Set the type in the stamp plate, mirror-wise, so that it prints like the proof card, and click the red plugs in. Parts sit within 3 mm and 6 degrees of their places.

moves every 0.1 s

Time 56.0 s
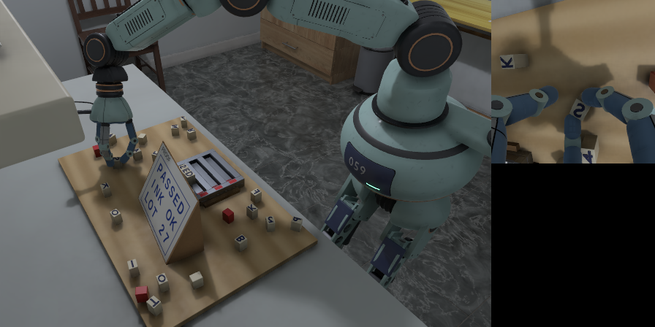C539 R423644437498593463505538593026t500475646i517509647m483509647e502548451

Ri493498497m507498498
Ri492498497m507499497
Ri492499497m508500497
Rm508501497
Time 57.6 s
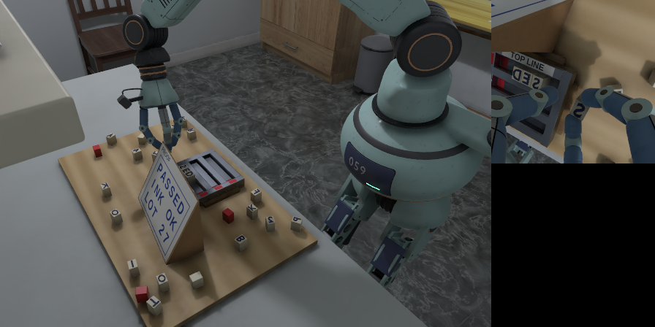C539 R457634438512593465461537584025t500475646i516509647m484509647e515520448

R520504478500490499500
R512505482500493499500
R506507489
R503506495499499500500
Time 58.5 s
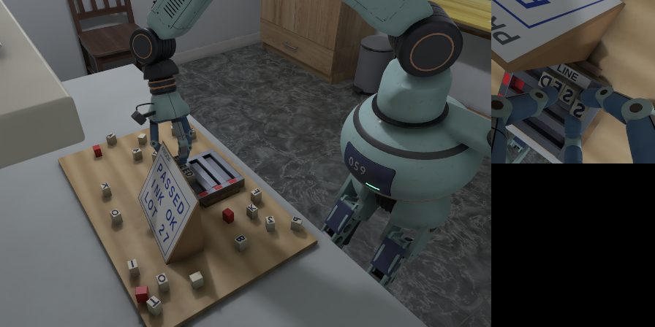C539 R464637430517593466452538579025t500475646i516509647m484509647e516519444

R500501499500502500500
R501502498500503499500
R502502498
R502502498500501500500
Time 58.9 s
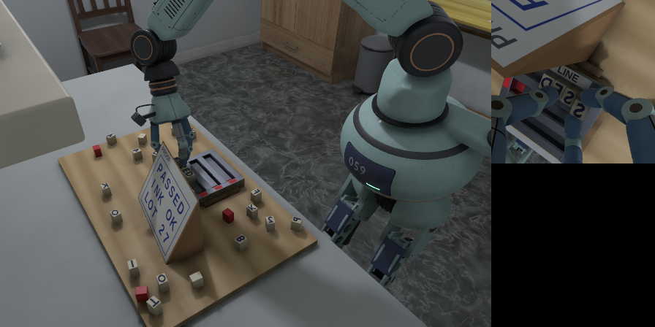C539 R464637429517592466454538580025t500475646i516509647m484509647e516519444

R502503497
R502503497
R502503497
R502502496
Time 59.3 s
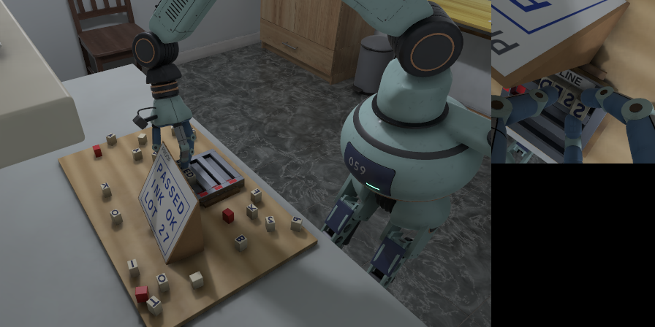C539 R465639428516592465455538581025t500475646i516509647m484509647e516519443

R503502496
R503501496
R502501496
R502502497
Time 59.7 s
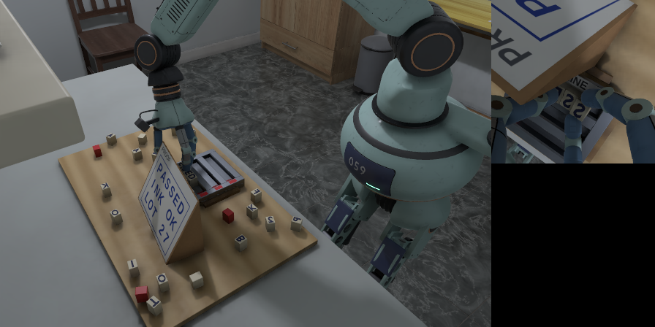C539 R466639426516592465455538581026t500475646i516509647m484509647e516519442

R501503498
R500504499
R500504500
hold
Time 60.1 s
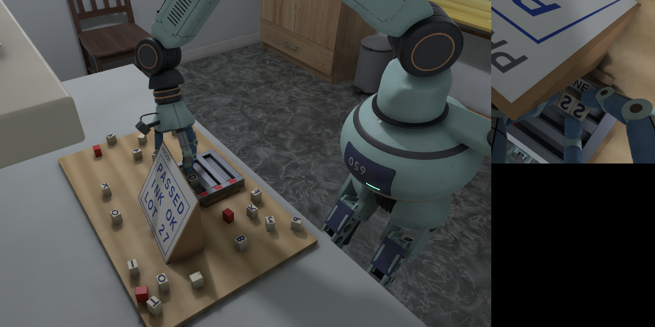C539 R467641426516592465455538581026t500475646i516509647m484509647e516520442

R500501500
hold
hold
Ri503502499m497502499
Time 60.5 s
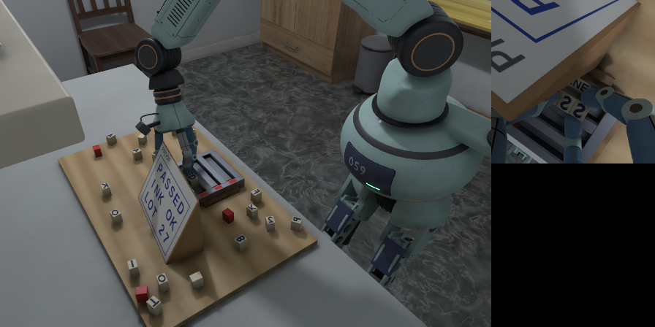C539 R467641426516592465455538581025t500475646i516509647m484509647e516520442

hold
hold
Ri504502500m496502500
Ri505503501m495503501
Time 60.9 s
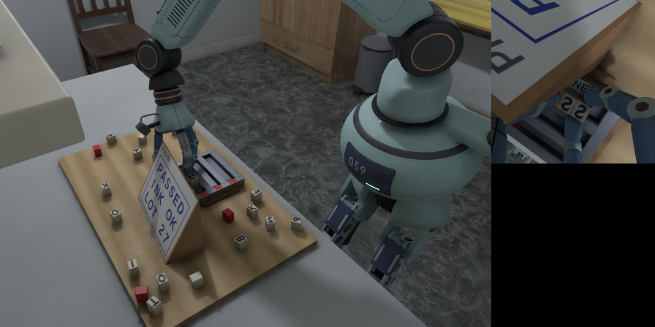C539 R467641426516592465455538581030t500475646i519511646m481511646e516520442

Rm496502501
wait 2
Rm498501501
Rm497502501
hold
Rm497503501
Ri499500500m501500500
R500499500
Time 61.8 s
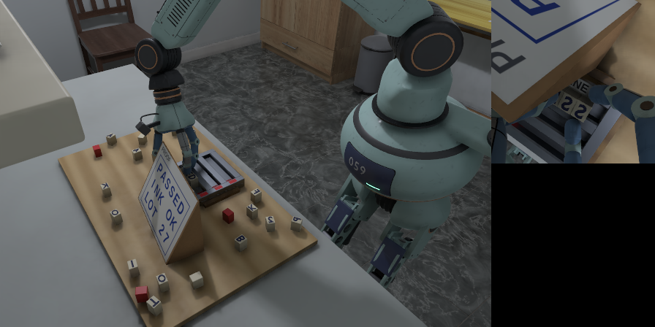C539 R467641426516592465455538581036t500474646i523513647m477513647e516520442

R500497500
R500493500
R500490501500499501500
R497489503500494504500
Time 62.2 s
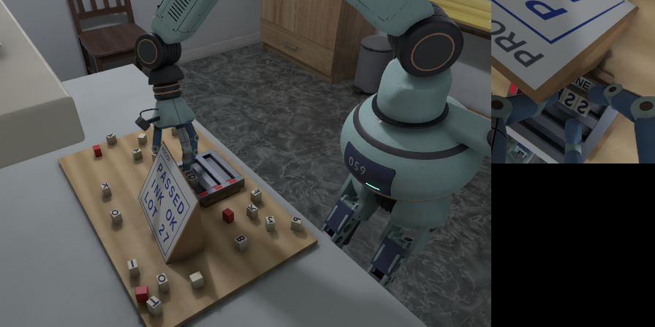C539 R467638426515593466453537580035t500474646i522513647m478513647e517518442

R493489505501487507500
R488492508501478511500
R485495510502469515500
R481498513503462518500
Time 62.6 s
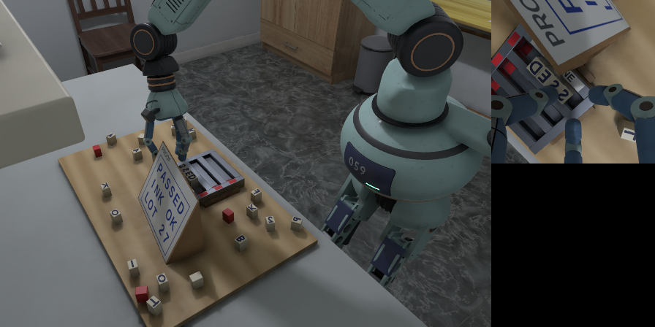C539 R461635430509596472420524556035t500474646i522513647m478513647e519516442

R478499515504458519500
R478500516506455519500
R478500516508454518500
R478500516509454516500
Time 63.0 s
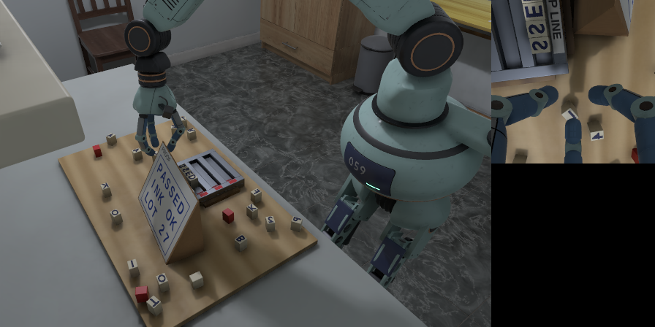C539 R450634437497599483400496491035t500474646i522513647m478513647e518516442

R478501515510454515500
R478501515512454513500
R478500516514454512500
R478501515515453511500
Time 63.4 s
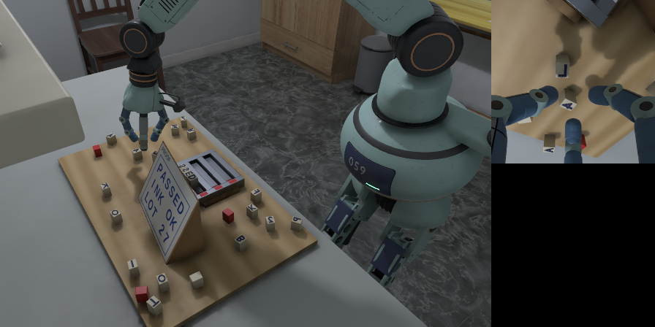C539 R440635444485599495433486427035t500474646i522513647m478513647e517518442

R478501515516454510500
R478502515517455508500
R478502516519455506500
R478501516521455505500
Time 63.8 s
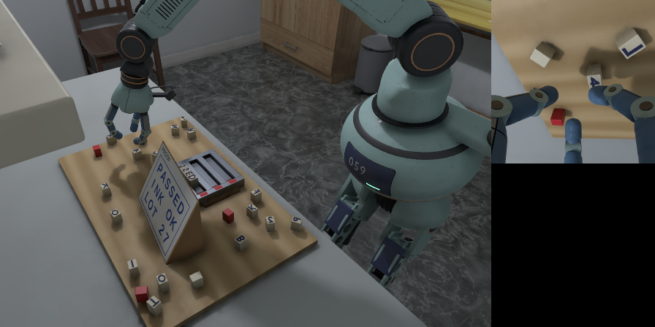C539 R430636452474596507496506400035t500474646i522513647m478513647e515521443

R478502515522455504500
R478502515522457503500
R479503514522460501500
R482503513521464500500
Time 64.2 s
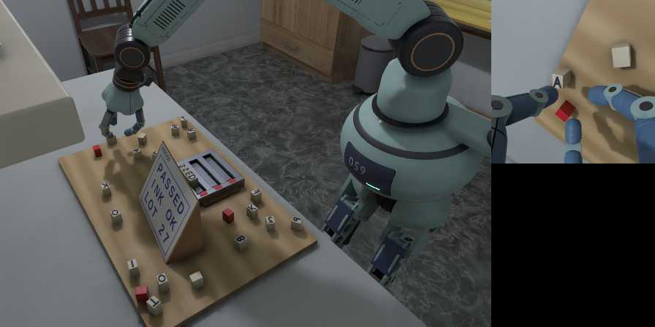C539 R421636458464592516549533419035t500474646i522513647m478513647e512525443

R485502511519470500500
R488502509515477500500
R490503507512482500500
R494504504508489500500
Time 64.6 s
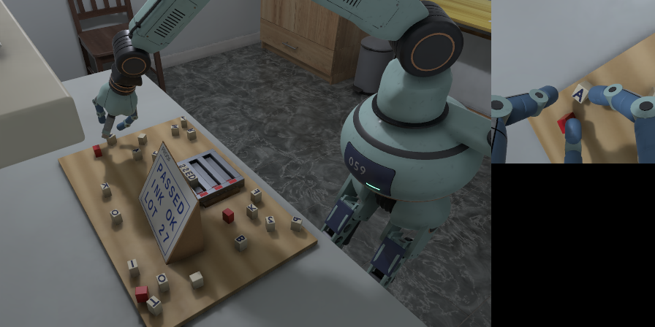C539 R415638462457587523575549455035t500474646i522513647m478513647e510529443

R497505502504495500500
R498503501502498500500
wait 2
R501500500500500500500
R500500500
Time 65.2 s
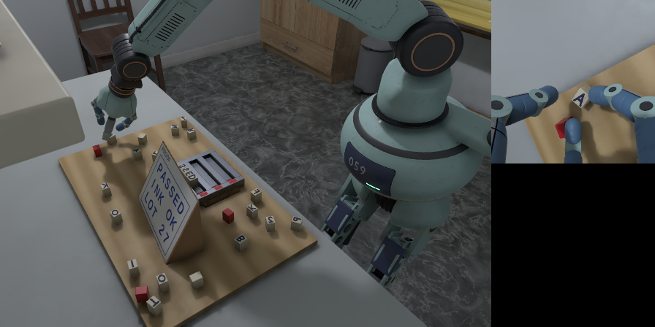C539 R414639462456587524576550459035t500474646i522513647m478513647e509530443

R497502502
R494505505500501500500
R495508504
R498510502
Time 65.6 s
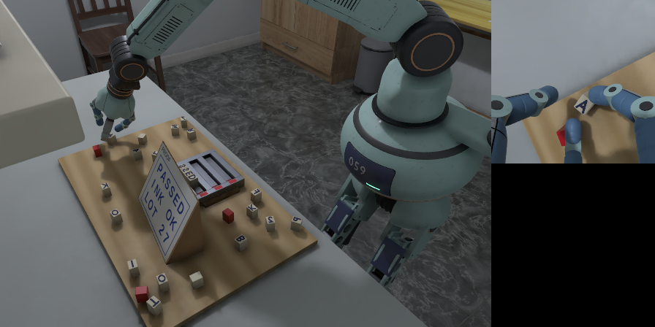C539 R413640464456587524576550459035t500474646i522513647m478513647e508533444

R499508501
R500506500
R500504500
hold
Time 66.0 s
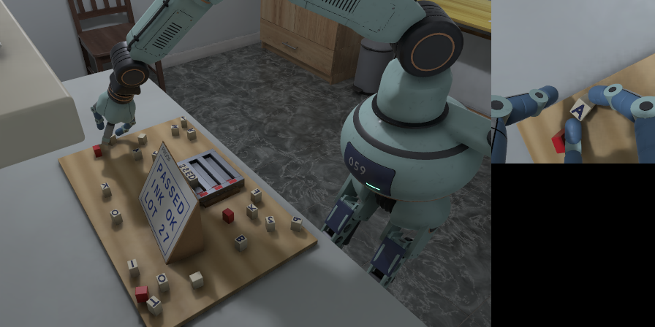C539 R412644464456587524576550459035t500474646i522513647m478513647e507535444

hold
hold
Ri497498501m503498501
hold
hold
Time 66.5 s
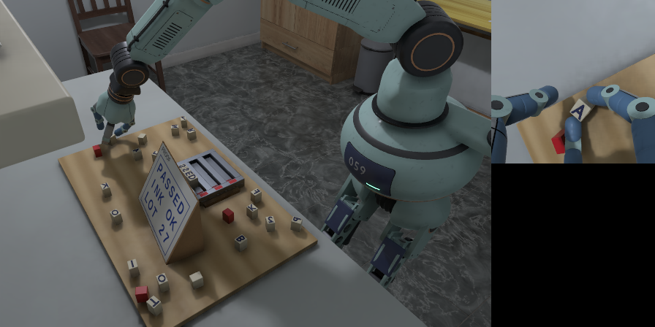C539 R412644464456587524576550458032t500474646i520512648m480512648e507535444

Ri496497499m504497499
Ri495497499m505497499
hold
hold
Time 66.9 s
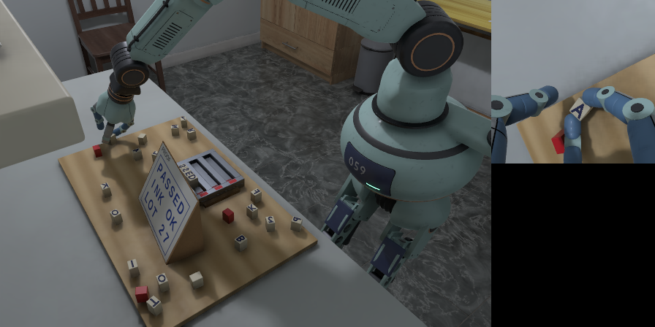C539 R412644464456587524576550458027t500474646i517510647m483509647e507535444

Ri496498498m504499499
Ri494497497m506498498
Ri493497497m507498498
hold
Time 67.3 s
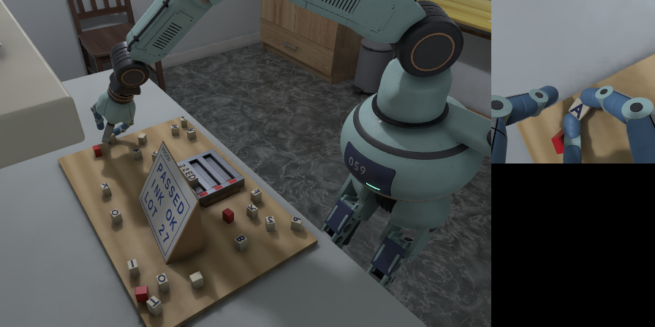C539 R412644464456587524576550458025t500475646i516508647m484508647e507535444

Ri493500498m508500497
R500499500i492501498
R500498500500501500500
R501495500499502501500
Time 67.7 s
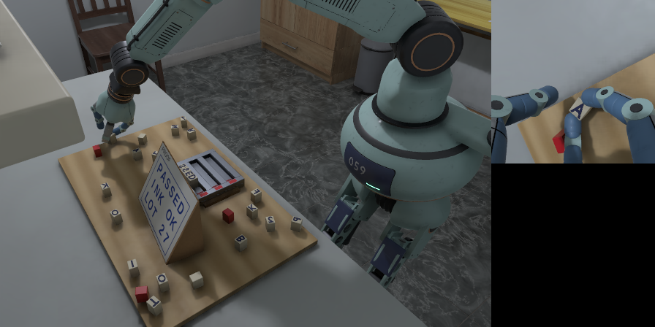C539 R412643464457587524576550458025t500475646i516509647m484509647e507535444

R503489498496505501500
R506484496492511500500
R510485493487520500500
R515489490482528499500
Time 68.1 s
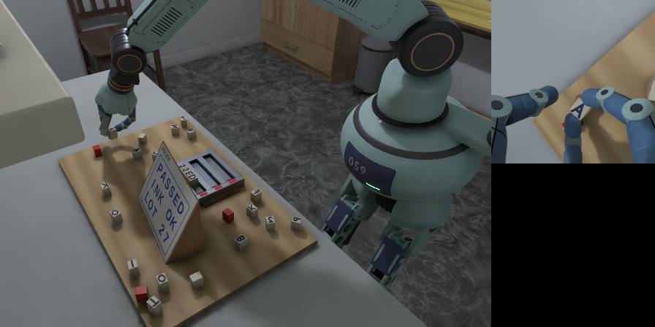C539 R416637461461590520563542434025t500475646i516509647m484509647e510530444

R519492488478535498500
R521495487477539497500
R521496486478542496500
R521497486479543495500
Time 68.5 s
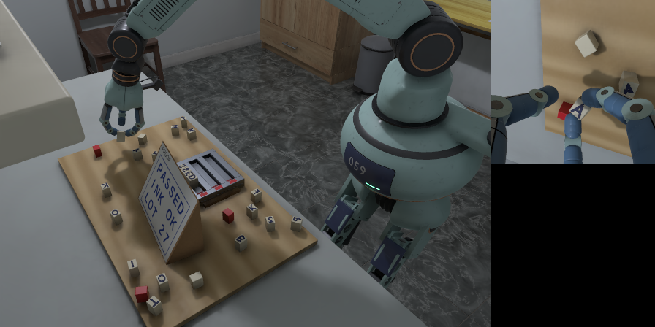C539 R426635455474596508511512401025t500475646i516509647m484509647e512525444

R521497486480544493500
R522497486482544491500
R522498486483545489500
R521499486485545488500
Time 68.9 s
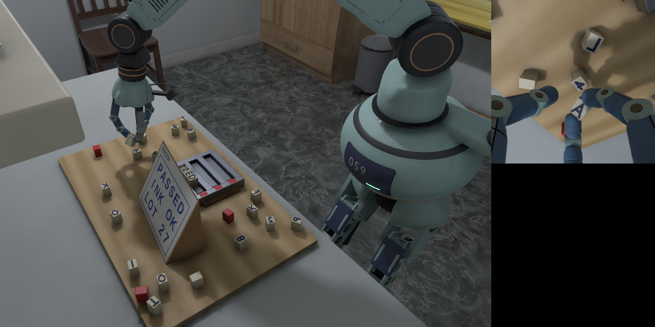C539 R436634449489599495446490417025t500475646i516509647m484509647e514523445

R521499486487544487500
R522499485488545485500
R522500486490545483500
R522500486492545482500
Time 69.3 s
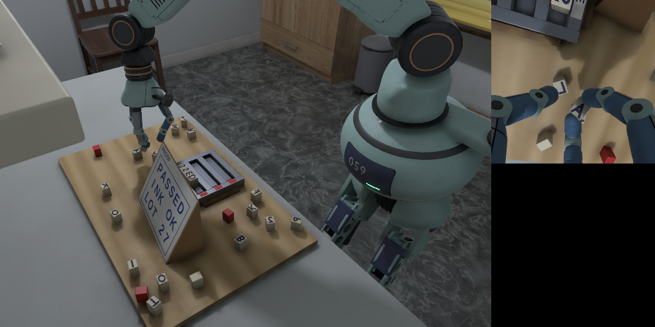C539 R446633442504598481404499472025t500475646i516509647m484509647e514522446

R521500486494544481500
R522500486495544479500
R522501486497543478500
R520502487499540478500
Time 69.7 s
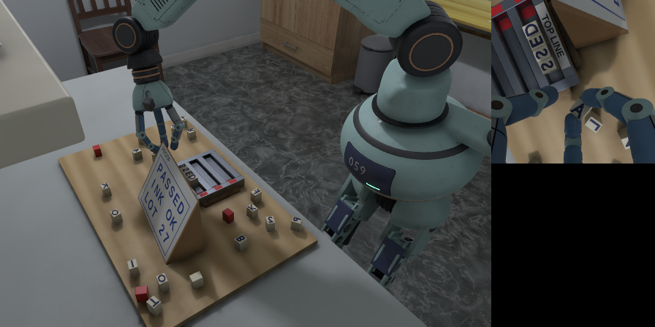C539 R456633435518593469411529536025t500475646i516509647m484509647e514523446

R517502489500534479500
R515503490500529482500
R512504492501523485500
R509504494501517488500
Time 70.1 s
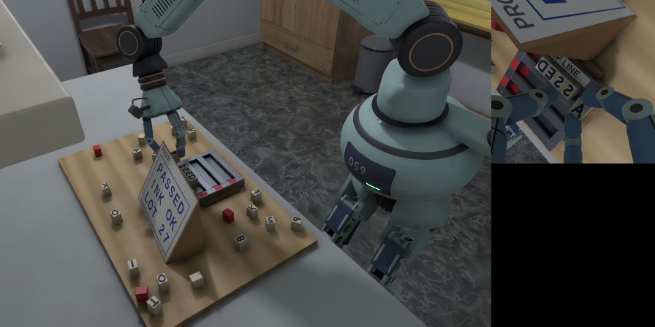C539 R462635431527588461443548567025t500475646i516509647m484509647e512525447

R505505496500510493500
R503507499500505497500
R501505500
R500501500500500499500
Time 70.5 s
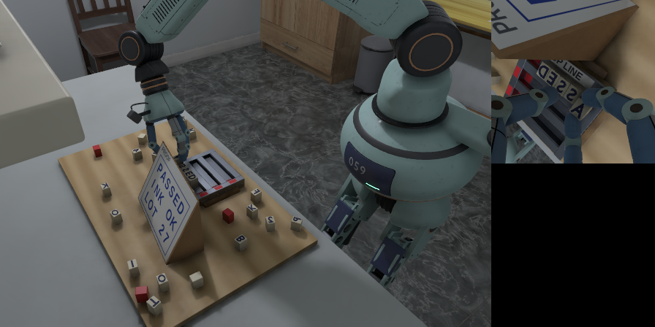C539 R464637430529587459450550571025t500475646i516509647m484509647e511526447

hold
R500500500
hold
R501501498500497501500
R502502497501495501500
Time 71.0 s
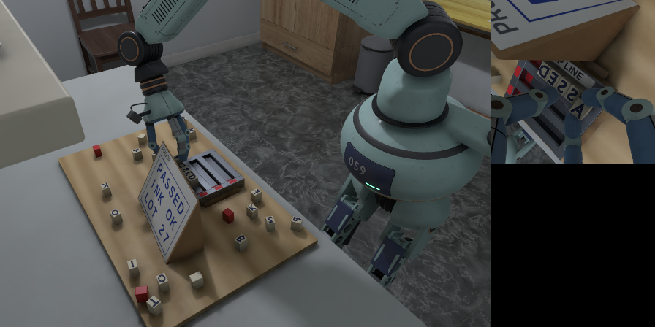C539 R464637430530586459449550570025t500475646i516509647m484509647e511527447

R503502496501496501500
R502502496
R502503496
R503504496
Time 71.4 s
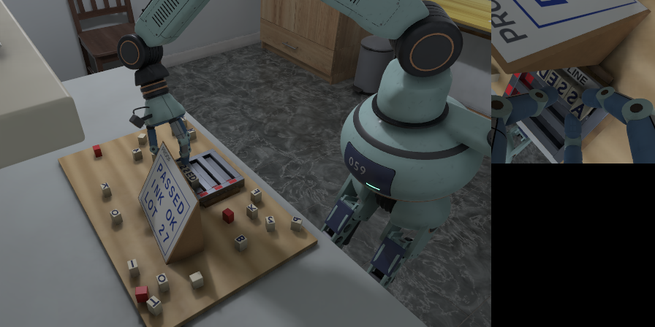C539 R465638428530587461446549569025t500475646i516510647m484509647e511527445

R503503496
R503502496
R503501496
R503501496
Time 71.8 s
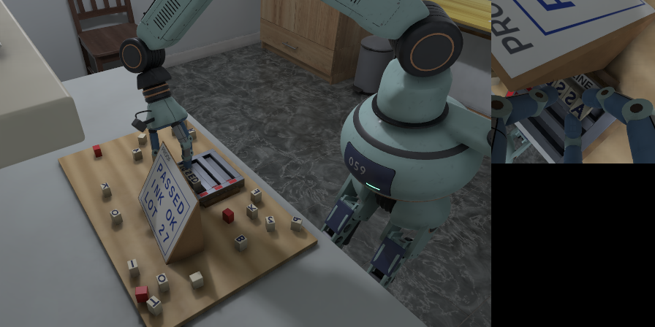C539 R466639427530587461446549569025t500475646i516510647m484509647e511526444

R503502496
R502502497
R501502498
R501504499
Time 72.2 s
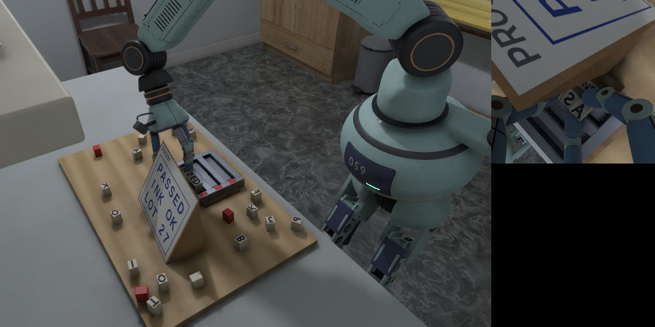C539 R467640425530587461446549569026t500475646i516510647m484509647e512526444

R500504500
R499503500
hold
R500501500
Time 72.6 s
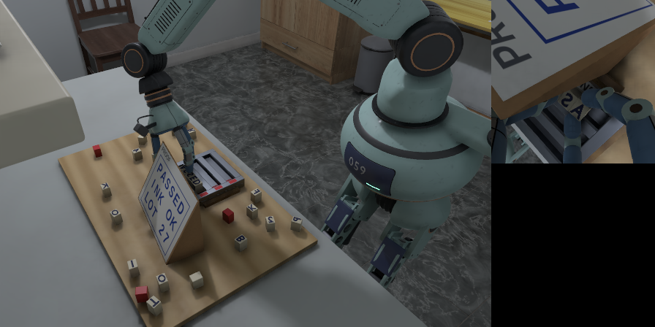C539 R467641425530587461446549569025t500475646i516509647m484508647e511527444

hold
hold
Ri503502500m497502500
hold
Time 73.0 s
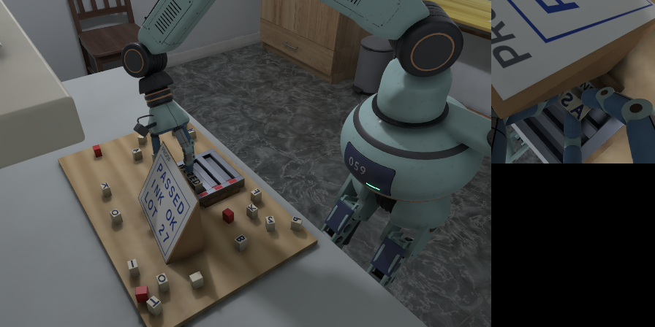C539 R467641425530587461446549569026t500475646i516509647m483509647e511527444

hold
Ri503502499m497502499
Ri504502500m497502500
Ri504502500m496502500
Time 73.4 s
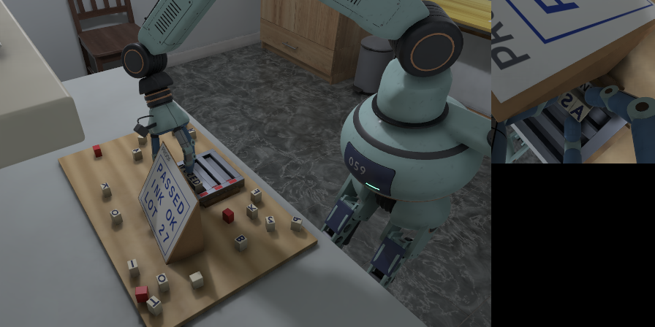C539 R467641425530587461446549568031t500475646i520512646m480511646e511527444

hold
Ri504502500m498501500
Ri504503501
Ri505503501
Ri504503502
hold
Ri499500500m501500500
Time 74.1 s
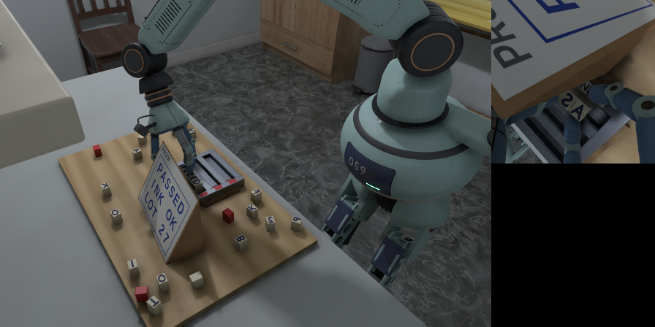C539 R467641425530587461446549568036t500474646i524513647m477512646e511527444

R500499500i498500500
R500497500
R500494500
R501490500
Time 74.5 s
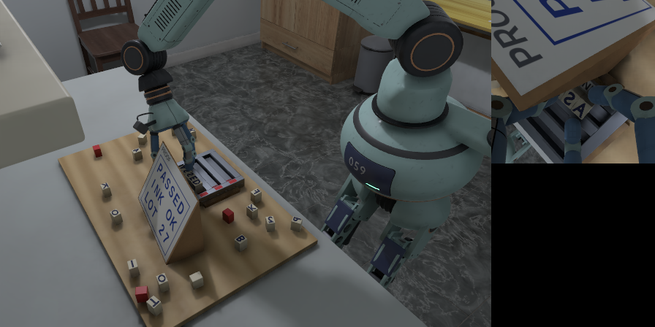C539 R467639425530587461446549569035t500474646i522513647m478512646e512526444

R505487501500502499500
R512485501501504499500
R525489500502507499500
R537493498503511498500
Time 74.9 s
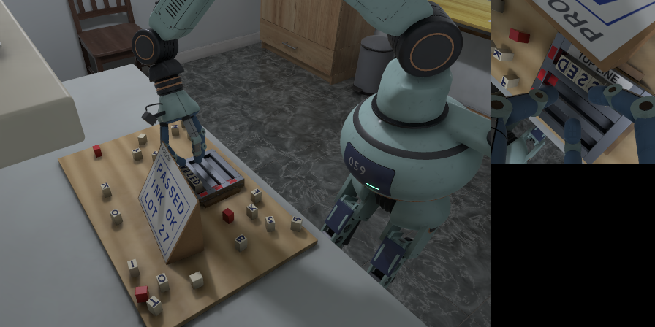C539 R475634425528588460453548574035t500474646i522513647m478512646e517518444

R546497491504516497500
R549500483505518497500
R549502475505520496500
R546503469504520496500
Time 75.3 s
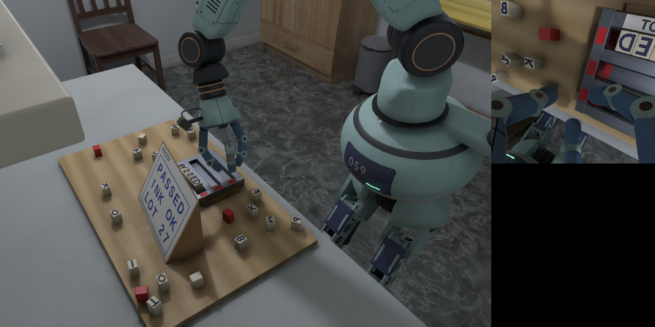C539 R494634419521589460475545586035t500474646i522513647m478512646e528506439

R543503464503520496500
R540503462503519496500
R538504461503519496500
R536504463502518497500
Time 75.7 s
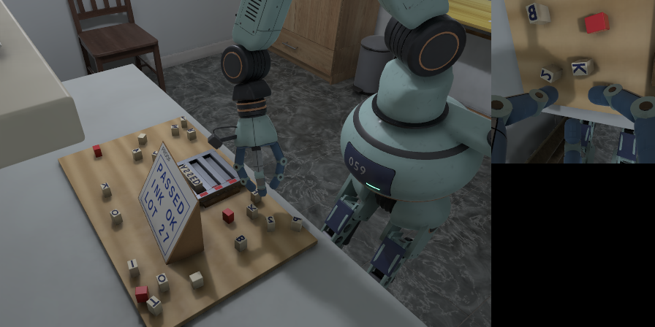C539 R514636400513590459508540591035t500474646i522513647m478512646e537499430

R533504468501517497500
R529505474501514497500
R524505480500511498500
R519504485500509498500
